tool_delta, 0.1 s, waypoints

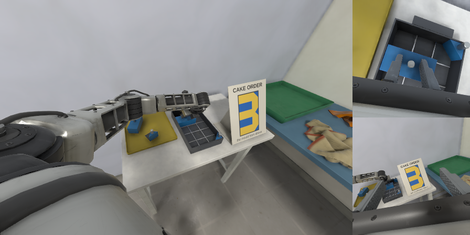R 428 91 -23, -5 7 100, 100 -2 5, 110. L 57 454 524, -25 83 50, 90 0 44, 36. Head 34 42. Camera 523, 0 67 74, 100 0 0

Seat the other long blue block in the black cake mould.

R500500500499500500500 L533473474500501500500 E499500
